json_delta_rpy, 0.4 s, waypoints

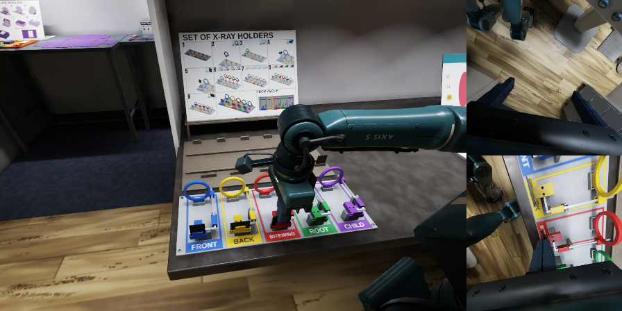R 318 -278 79, 0 0 -100, 93 -36 0, 0. L 285 379 242, 0 0 -100, 0 100 0, 110. Base. Head -29 37. Camera 105 -42 464, 70 -39 -60, -48 -87 0

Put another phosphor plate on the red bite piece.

{"right": {"position": {"x": -0.4, "y": -0.8, "z": -3.5}}, "base": {"forward": 0.1, "left": -0.1, "turn_left": 0.0}, "head": {"pan": 0.1, "tilt": 0.0}}
